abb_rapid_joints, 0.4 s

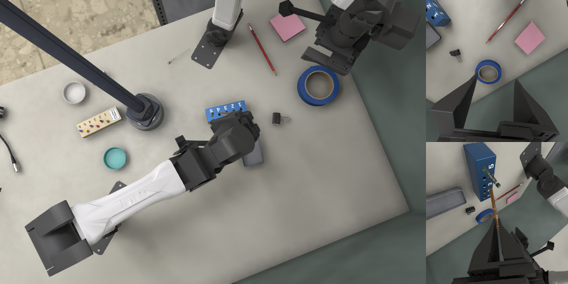R joints 59 1 117 11 70 17, 217 95 125, 8 80 -60, -80 41 44, 6. L joints -6 1 91 86 90 -6, 296 329 175, 4 0 -100, -1 100 0, 75. Camera 235 -52 930, -3 8 -100, 87 50 1
T_ROB_R: MoveAbsJ [58.8,1.3,117.5,10.9,69.9,17.2], vmax, fine, tool0;
T_ROB_R: g_MoveTo 5.8;
T_ROB_L: MoveAbsJ [-6.3,1.3,90.6,86.1,89.7,-5.6], vmax, fine, tool0;
T_ROB_L: g_MoveTo 75.0;

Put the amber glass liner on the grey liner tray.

T_ROB_R: MoveAbsJ [56.8,4.3,113.1,18.1,73.0,28.6], vmax, fine, tool0;
T_ROB_R: g_MoveTo 4.0;
